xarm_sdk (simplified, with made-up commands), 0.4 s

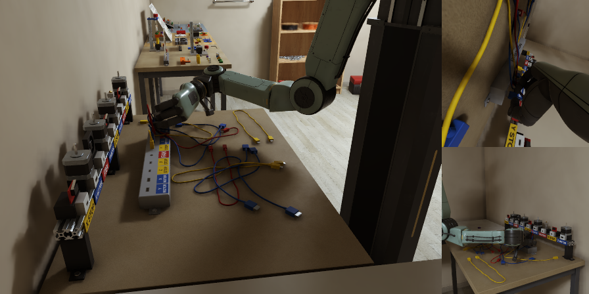R 523 -291 58, 93 -17 -34, 20 98 7, 4, tips 22 40 129, 24 71 132, 8 54 76, -13 52 67. Base. Camera 678 674 434, -32 -84 -43, -93 36 -1
arm.set_servo_cartesian([523.4, -291.4, 57.8, 168.8, 69.9, 157.9])
arm.set_gripper_position(26)
arm.move_thumb(21.7, 39.6, 128.7)
arm.move_index(24.4, 70.9, 131.7)
arm.move_middle(7.8, 53.7, 75.7)
arm.move_ring(-13.3, 52.2, 67.2)
base.move(0.0, 0.0, 0.0)

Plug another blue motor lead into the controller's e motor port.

arm.set_servo_cartesian([523.1, -291.5, 52.2, 168.9, 69.8, 157.9])
arm.set_gripper_position(0)
arm.move_thumb(25.6, 62.4, 116.2)
arm.move_index(29.1, 48.7, 117.3)
arm.move_middle(7.8, 52.9, 76.3)
arm.move_ring(-13.3, 52.3, 67.2)
